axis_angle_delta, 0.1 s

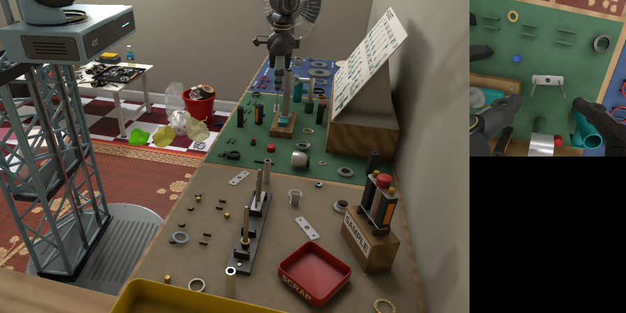R 648 382 884, 0 0 -100, 1 100 0, 72, tips 0 -49 176, 30 125 156, 0 47 178, -30 125 157. Base. Camera 634 -916 1359, -10 84 -54, 99 12 0

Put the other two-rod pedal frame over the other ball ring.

position: 0.0 0.1 -0.4; gripper: 7.2; thumb: 0.0 0.1 -0.1; index: 0.0 0.0 0.0; middle: 0.0 0.0 -0.1; ring: 0.0 -0.1 0.1
base: 0.0 0.0 0.0
